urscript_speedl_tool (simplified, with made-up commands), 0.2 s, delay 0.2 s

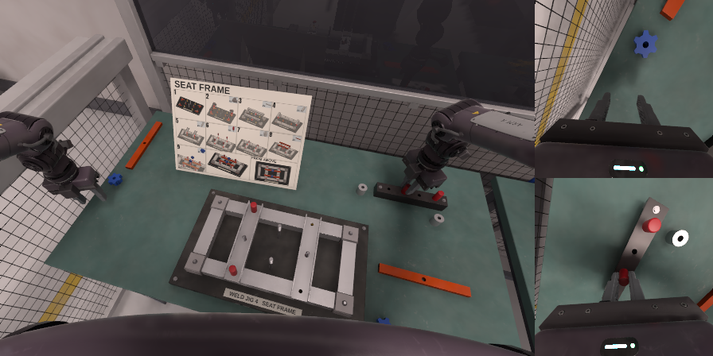R 429 671 420, 0 100 -1, 26 0 -96, 17. L -517 668 380, 0 100 1, 98 0 18, 47. Base. Head 3 56. Camera 713, 0 83 56, 100 0 0

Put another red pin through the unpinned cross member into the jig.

right: speedl(in_tool([-0.004, 0.002, -0.087, -0.01, 0.00, 0.00]), a=5)
right: rq_move(255)
left: speedl(in_tool([0.000, 0.000, 0.000, 0.00, 0.00, 0.00]), a=5)
left: rq_move(145)
set_base([0.000, 0.000, 0.00])
set_head([0.00, 0.00])
